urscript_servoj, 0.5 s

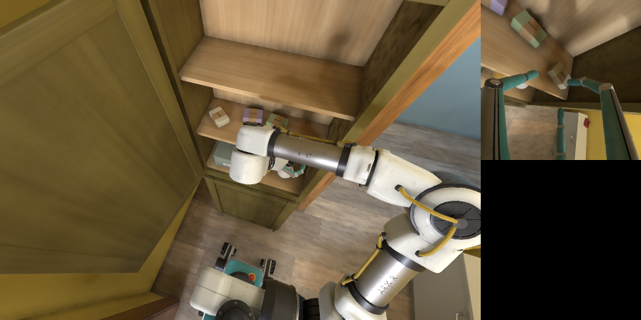R joints 145 13 -105 109 -91 99 -5, 514 -39 1202, 70 -40 -59, -17 -90 41, 83, tips 0 -61 200, 19 11 200, -53 30 199. Torso joints 310. Base. Camera 96 18 1817, 45 16 -88, 33 -94 0
servoj([2.5243, 0.2249, -1.8359, 1.9026, -1.5940, 1.7339, -0.0872])
rq_move(134)
set_thumb([0.000, -0.061, 0.200])
set_index([0.019, 0.011, 0.200])
set_middle([-0.053, 0.030, 0.199])
set_torso([0.310])
set_base([0.000, 0.000, 0.0000])

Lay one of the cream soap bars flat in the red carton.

servoj([2.5289, 0.2035, -1.8548, 1.8941, -1.6421, 1.7344, -0.0936])
set_thumb([0.000, -0.060, 0.200])
set_middle([-0.053, 0.030, 0.200])
